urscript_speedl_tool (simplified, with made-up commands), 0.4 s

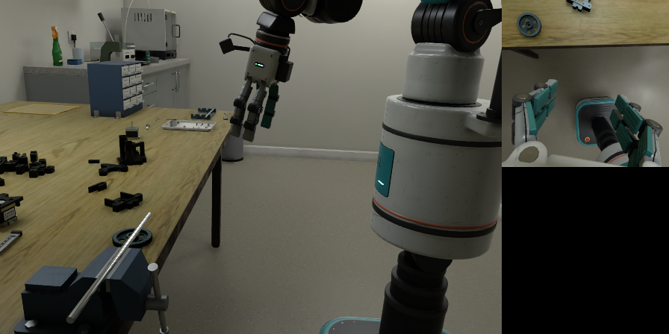R 8 166 816, -18 98 12, 34 -6 94, 95. Camera 362, 1 30 96, 100 -4 0

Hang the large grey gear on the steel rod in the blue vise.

speedl(in_tool([0.150, -0.202, 0.125, -0.04, 0.19, 0.25]), a=5)
rq_move(66)
